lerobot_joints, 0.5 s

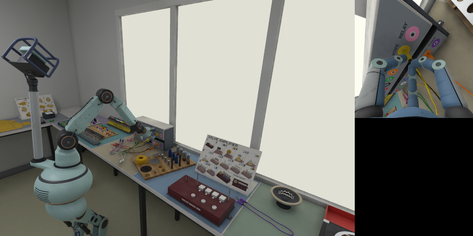R joints 33 35 107 -40 -27 -147, 582 -320 150, 78 -21 -58, -54 22 -81, 8, tips 0 -25 147, 5 -1 139, -6 -1 139. Torso joints 284. Base. Camera -872 -1080 857, 89 33 -31, 35 -94 2
{"j1.pos": 33.3, "j2.pos": 34.7, "j3.pos": 107.1, "j4.pos": -39.5, "j5.pos": -27.3, "j6.pos": -147.1, "grip.pos": 6, "thumb_x.pos": 0.0, "thumb_y.pos": -25.1, "thumb_z.pos": 146.7, "index_x.pos": 5.2, "index_y.pos": -1.0, "index_z.pos": 138.6, "middle_x.pos": -6.0, "middle_y.pos": -0.7, "middle_z.pos": 138.6, "t1.pos": 284.2, "forward.pos": 0.0, "left.pos": 0.0, "turn_left.pos": 0.0}

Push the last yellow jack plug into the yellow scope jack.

{"j1.pos": 33.3, "j2.pos": 34.7, "j3.pos": 107.2, "j4.pos": -39.3, "j5.pos": -27.4, "j6.pos": -147.3, "grip.pos": 9, "thumb_x.pos": 0.0, "thumb_y.pos": -18.6, "thumb_z.pos": 144.2, "index_x.pos": 14.1, "index_y.pos": 8.0, "index_z.pos": 145.2, "middle_x.pos": -14.0, "middle_y.pos": 8.4, "middle_z.pos": 145.4, "t1.pos": 284.1, "forward.pos": -0.2, "left.pos": 0.1, "turn_left.pos": 0.0}
